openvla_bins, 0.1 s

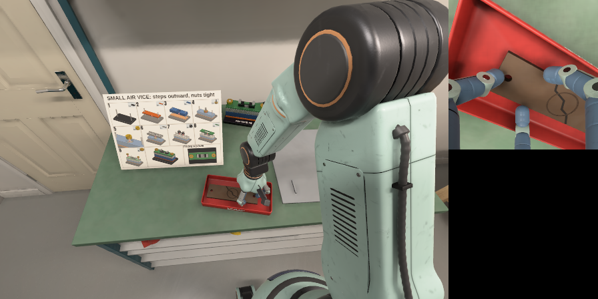R 90 163 727, 1 62 78, -99 -11 9, 52, tips 0 -32 146, 31 16 146, -30 16 146. Base. Head -5 52. Camera 700, 0 -62 -79

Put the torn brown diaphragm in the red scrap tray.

128 128 128 128 128 128 103 128 123 129 134 131 129 122 131 129 128 128 128 128 128
